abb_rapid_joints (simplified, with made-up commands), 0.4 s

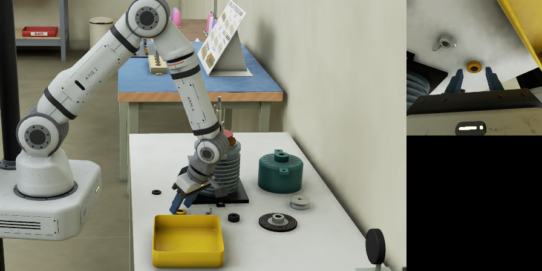R joints -3 36 123 25 46 18, 409 86 746, -38 28 -88, -59 -81 0, 48. Torso joints 407. Base. Camera 558 -1609 1531, -5 95 -32, 100 6 3
MoveAbsJ [-3.1,36.5,122.9,24.7,45.7,17.6], v10, fine, tool0;
g_MoveTo 47.7;
Set_torso [406.7];
Set_base [0.0,0.0,0.0];

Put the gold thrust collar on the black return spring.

MoveAbsJ [-3.0,37.7,122.8,25.3,44.5,17.0], v30, fine, tool0;
g_MoveTo 22.7;
Set_base [-0.1,0.0,0.0];
